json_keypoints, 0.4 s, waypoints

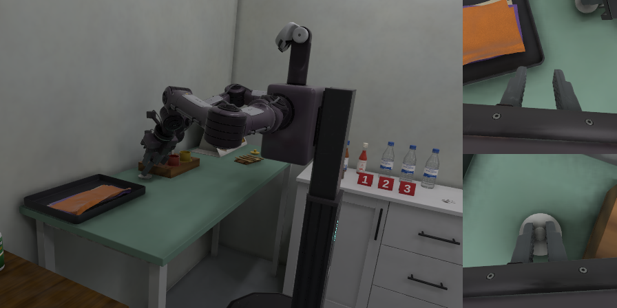R 611 152 28, 49 24 -84, 43 -90 0, 14. L 459 315 141, 51 -18 -84, -34 -94 0, 33. Base. Camera -263 1259 489, 39 -89 -25, -90 -42 8
{"right": {"points": [551.5, 124.2, 128.7, 603.2, 167.9, 28.1, 618.0, 137.0, 28.2]}, "left": {"points": [397.6, 337.5, 242.0, 450.0, 290.5, 141.3, 468.2, 340.4, 141.4]}, "base": [0.0, 0.0, 0.000]}

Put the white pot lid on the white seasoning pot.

{"right": {"points": [539.3, 120.7, 179.1, 593.2, 158.9, 78.4, 602.0, 140.6, 78.3]}, "left": {"points": [397.6, 337.4, 242.1, 450.1, 290.4, 141.3, 468.2, 340.3, 141.5]}, "base": [0.0, 0.1, 0.000]}
